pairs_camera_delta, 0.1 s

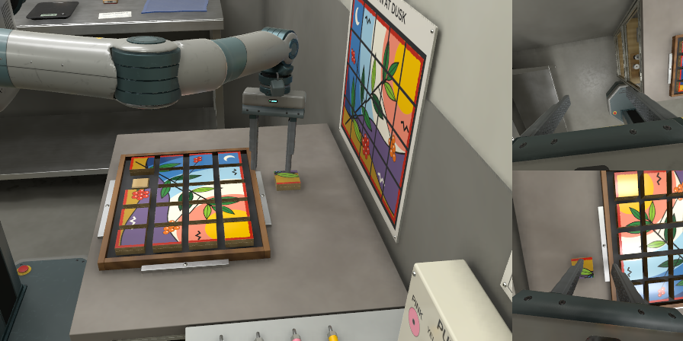R 33 -13 1159, -4 92 39, -99 -9 11, 64. L -190 -506 1458, 0 84 54, 10 54 -84, 128. Base. Camera 673, 0 -84 -54

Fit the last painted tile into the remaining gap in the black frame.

R: position x=+36 y=+5 z=+15 rotation rx=+1.5 ry=-9.9 rz=-7.6 | L: position x=+0 y=+0 z=+0 rotation rx=-0.1 ry=+0.0 rz=+0.0 | base forward=+0 left=+0 turn_left=+0.0
